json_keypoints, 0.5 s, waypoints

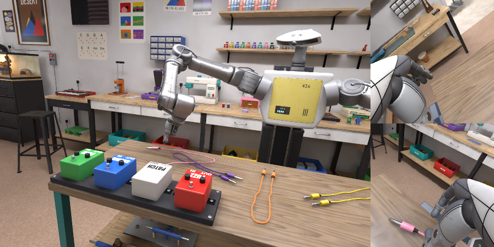R 441 -557 49, 11 -29 -95, -94 -35 -1, 11, tips 16 31 122, 18 71 124, 6 47 80, -10 44 71. L 559 377 287, 0 0 -100, -100 0 0, 104, tips 9 10 133, 25 -112 135, 6 -113 135, -11 -113 131. Base. Camera 1285 -189 382, -92 -30 -26, -32 95 5
{"right": {"points": [426.9, -522.4, 162.6, 455.4, -551.5, 48.7, 425.9, -562.5, 48.4], "thumb": [16.5, 30.9, 122.0], "index": [18.1, 70.6, 123.8], "middle": [6.5, 46.5, 80.2], "ring": [-10.3, 43.8, 71.1]}, "left": {"points": [558.7, 376.5, 407.0, 496.9, 376.6, 286.9, 620.6, 376.7, 287.0], "thumb": [8.8, 9.9, 133.1], "index": [24.9, -112.5, 134.8], "middle": [6.5, -112.6, 135.3], "ring": [-11.4, -113.3, 131.3]}, "base": [0.0, 0.0, 0.000]}

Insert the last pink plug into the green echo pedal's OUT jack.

{"right": {"points": [442.8, -552.8, 137.6, 471.1, -581.9, 23.6, 442.0, -592.8, 23.4], "thumb": [16.8, 31.1, 122.1], "index": [18.1, 70.4, 123.7], "middle": [6.3, 47.0, 79.1], "ring": [-10.8, 44.0, 70.9]}, "left": {"points": [558.8, 376.1, 407.0, 497.1, 376.3, 286.9, 620.8, 376.4, 287.0]}, "base": [-0.2, -0.4, 0.000]}
